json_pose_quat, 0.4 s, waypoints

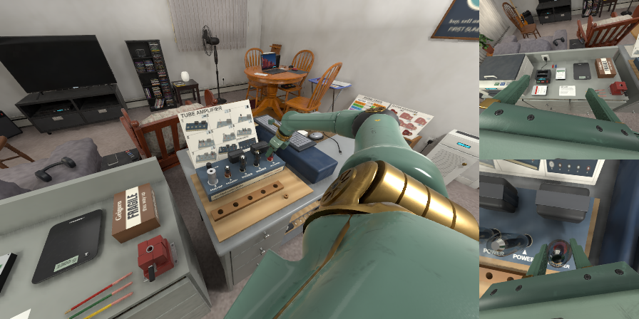R 422 -661 110, 36 0 -93, 1 -100 0, 41. L 373 425 559, 82 -18 -55, -40 -86 -32, 110. Base. Head -50 40. Camera 128 -65 605, 49 -59 -64, -77 -64 0
{"right": {"position": [0.422, -0.661, 0.110], "rotation": [0.001, 0.983, 0.006, 0.185], "gripper": 0.041}, "left": {"position": [0.373, 0.425, 0.559], "rotation": [0.043, -0.839, 0.265, -0.473], "gripper": 0.110}, "base": [0.000, 0.000, 0.000], "head": [-0.873, 0.698]}

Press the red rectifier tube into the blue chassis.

{"right": {"position": [0.423, -0.661, 0.113], "rotation": [0.001, 0.983, 0.007, 0.184], "gripper": 0.060}}
